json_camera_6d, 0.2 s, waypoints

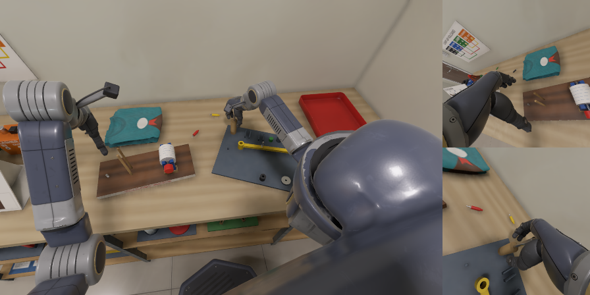R 53 -114 819, 0 60 80, -49 -70 52, 44, tips 15 18 125, 24 76 125, 6 77 126, -10 40 66, -21 39 59. L -338 -29 539, 0 60 80, 57 66 -49, 96, tips 15 12 123, 21 -106 124, 4 -106 125, -13 -107 122, -28 -104 102. Base. Camera 674, 0 -60 -80
{"right": {"position": [0.053, -0.114, 0.819], "rotation": [-0.870, 0.397, -0.294, -0.494, -0.697, 0.520], "gripper": 0.044, "thumb": [0.015, 0.018, 0.125], "index": [0.024, 0.076, 0.125], "middle": [0.006, 0.077, 0.126], "ring": [-0.010, 0.040, 0.066], "little": [-0.021, 0.039, 0.059]}, "left": {"position": [-0.338, -0.029, 0.539], "rotation": [0.819, -0.459, 0.345, 0.574, 0.656, -0.490], "gripper": 0.096, "thumb": [0.015, 0.012, 0.123], "index": [0.021, -0.106, 0.124], "middle": [0.004, -0.106, 0.125], "ring": [-0.013, -0.107, 0.122], "little": [-0.028, -0.104, 0.102]}, "base": [0.000, 0.000, 0.000]}

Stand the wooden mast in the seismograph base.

{"right": {"position": [0.054, -0.114, 0.819], "rotation": [-0.869, 0.397, -0.297, -0.496, -0.694, 0.522], "gripper": 0.032, "thumb": [0.015, 0.025, 0.125], "index": [0.024, 0.071, 0.125], "middle": [0.006, 0.071, 0.126], "ring": [-0.010, 0.040, 0.066], "little": [-0.021, 0.039, 0.058]}, "left": {"position": [-0.338, -0.029, 0.540], "rotation": [0.819, -0.460, 0.344, 0.574, 0.656, -0.489], "gripper": 0.096, "thumb": [0.015, 0.012, 0.123], "index": [0.021, -0.106, 0.124], "middle": [0.004, -0.106, 0.125], "ring": [-0.013, -0.107, 0.122], "little": [-0.028, -0.104, 0.102]}, "base": [0.000, 0.000, 0.001]}
